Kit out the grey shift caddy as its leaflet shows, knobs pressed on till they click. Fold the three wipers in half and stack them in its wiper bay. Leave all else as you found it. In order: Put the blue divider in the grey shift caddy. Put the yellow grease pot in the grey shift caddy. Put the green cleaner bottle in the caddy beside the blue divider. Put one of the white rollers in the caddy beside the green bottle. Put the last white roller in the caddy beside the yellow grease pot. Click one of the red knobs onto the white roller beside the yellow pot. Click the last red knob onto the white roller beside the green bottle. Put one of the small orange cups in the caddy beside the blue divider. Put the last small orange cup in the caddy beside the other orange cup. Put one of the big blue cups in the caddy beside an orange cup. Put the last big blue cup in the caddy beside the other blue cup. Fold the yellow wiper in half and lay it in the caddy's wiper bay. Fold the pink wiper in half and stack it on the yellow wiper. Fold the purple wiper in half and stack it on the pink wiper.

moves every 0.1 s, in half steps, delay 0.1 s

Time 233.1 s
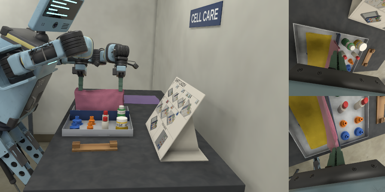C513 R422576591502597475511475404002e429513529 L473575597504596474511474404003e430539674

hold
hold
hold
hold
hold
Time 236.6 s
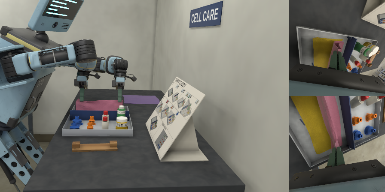C513 R420596605504592461510460409002e435522555 L472594611506592460510460409003e427554697

R498518521493500499500 L498520521491500500500
R497520519491500500500 L498520521493500499500
R497520519491500500500 L497520519493500499500
R497520519493500499500 L497520519491500500500
R496520521493500499500 L498520521491500500500
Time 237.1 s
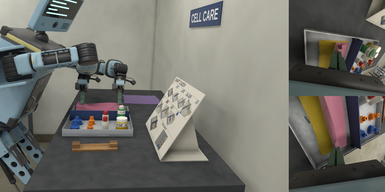C513 R419601610504588453510453412002e434526566 L471599617506588454510453412003e424560705

R496520521493500499500e492510541 L497520519491500500500
R497520519493500499500 L497520519493500499500
R498518516493500499500 L497520517492500497500
R498518514493500499500 L498518514493500499500
R499516512493500499500 L499516512494500501500
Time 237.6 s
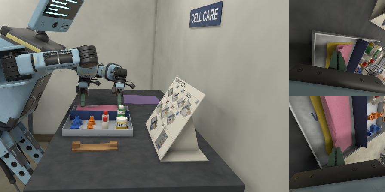C513 R419607615505585447510447416002e433530576 L470605622507584447509446416003e419565711

R500512509 L500512509496500500500
R499510507497500499500 L501510506496500500500
R499506503497500499500 L500506504
R499504503 L500504504
L501502502499500498500
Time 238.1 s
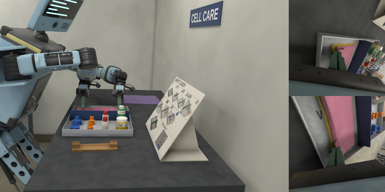C513 R418610618506582444509443418002e431533580 L470608624507582443509443418003e417568714

L500500500
hold
hold
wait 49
R500500500498500501513 L500500500500500500513
hold
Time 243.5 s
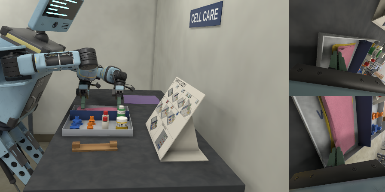C513 R418610618506582444509443418002e431533581 L470608625507582443509443419003e417568715

hold
hold
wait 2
R501498502 L501498502
R500496504 L500496504
R498492505 L499492507
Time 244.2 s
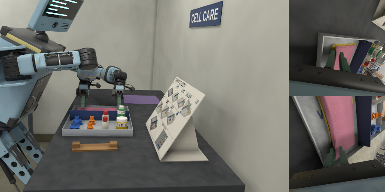C513 R418610618506582443509443419015e431533581 L470608625507582443509443419016e417568715

R499490507 L499490507
R500488509 L500488509
R499484512 L499484512
R499480513e498500505 L498482514
R498478516502500499500e502510499 L498478516
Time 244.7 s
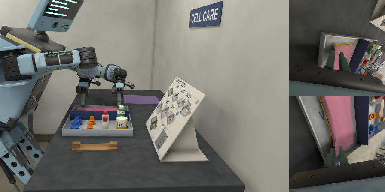C513 R418606621506582443509443419015e430532583 L470604627508582443509443419016e416567717

R499474513e502508499 L500474515501498502500
R501468513503496501500e499490498 L502468519503496501500
R503462512505492502500 L502462523506494499500
R504462509509490500500e498464490 L500462524507492501500
R506468504509490500500e497458488 L502466523510488502500
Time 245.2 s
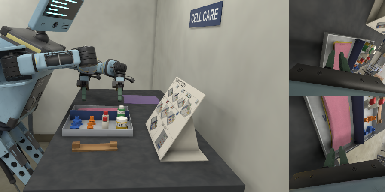C513 R418598624507584446513446417015e430531582 L470596633509584446512445417016e415562720

R508476499510488502500e499462483 L505476522510486502500
R510490493508488503508e505480476 L505490517510488502508
R513496490508486503500e509490472 L508496514510488502500
R514500487508486503510e510496469 L508500514508486503508
R517500488510486502500e510496467 L508500514508486503500
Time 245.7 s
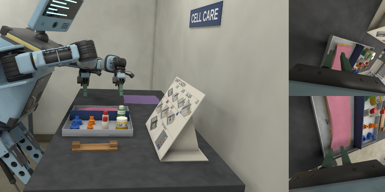C513 R421593623512589455524454415030e431523577 L471591638514588455524453415030e416557721

R519500489510486502508e510498467 L509502516510484502508
R521500488508484503500e511500465 L511500515510484502500
R525502487508482503507e508498464 L513500514508484503508
R527502486509482505500 L514500516509482505500
R529500487509482505500 L514502518509482505500
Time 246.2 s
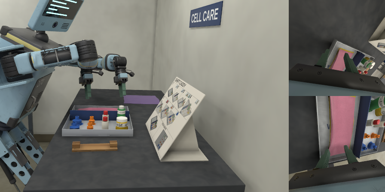C513 R427594620516592465538462416046e433522567 L474592642517592464538460416047e417554721

R531500486509480505500 L516502517509480505500
R535502485509480505500 L516502517509480505500
R537502484508480503500 L516500517509480505500
R539502485507478506500 L516502517509478505500
R543502483507478506500 L518502516509478505500
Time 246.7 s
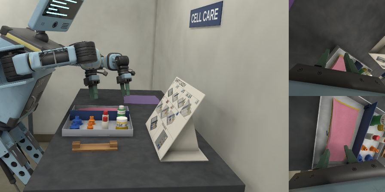C513 R436594615517595476555470422046e435524555 L479592647518595475555469423047e419551718

R545502482507478506500 L517502514507476506500
R547502483508476508500 L517502514507476506500
R552504484508474508500e499508459 L518504516508476508500
R555504482508474508500e498508461 L519504513508474508500
R558504483508474508500e498510466 L519504513508472508500
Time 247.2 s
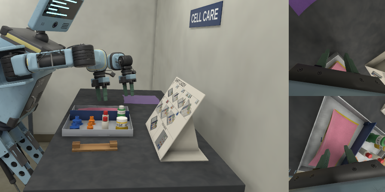C513 R450595610515598486574479436046e435526544 L484593651517598486573478436047e421549714

R558504483508472508500 L520504511506472508500
R562504481506472508500 L519504509506472508500
R564506483504472509500 L519506509506472508500
R565506484504472509500 L518504507504472509500
R562506486505472507500 L518506505504474509500
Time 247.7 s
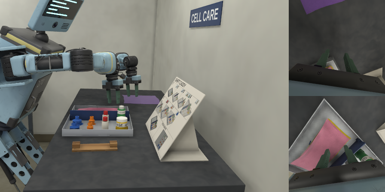C513 R467596605509599495589489456046e435531536 L489594654511599495590488457047e424548707

R560506487503474507500 L517506503503476507500
R554504489503478507500 L515504500502478505500
R549504492502480505500 L513504501502478505500
R542504492502482504500e504504518 L511504500502480505500
R536504493502484504500 L508504499502484505500
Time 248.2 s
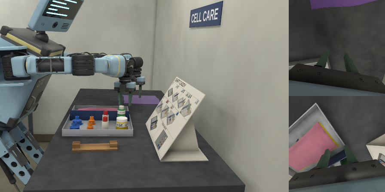C513 R482598601503600500597497477046e436536538 L493596654504600499598496478047e427547699

R531504495502486504500 L508504499502488504500
R524504496499490503500 L506504499501490502500
R519502498499492503500 L504502498501494502500
R513500499 L504502498501496502500
R506500499500498500500
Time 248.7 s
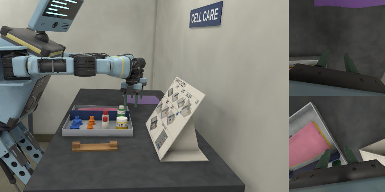C513 R489599600500600500599500487046e437537543 L495596654501600500599499488047e428547694

hold
hold
B500501500
B502503502
B504508505
B507513508
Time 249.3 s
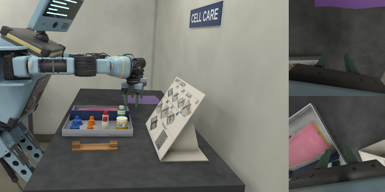C513 R489598601500600500599500488046e437538544 L495596655501600501599499489047e429547694

B509518511
B512523513
B514527516
B515530518
B516533519
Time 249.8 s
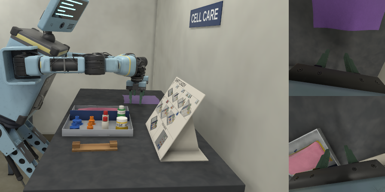C513 R495599621500600500600500493046e445537560 L498597675501600500600499494047e430547709

B518535520
B518536521
B518537522
B518536522
B518535521
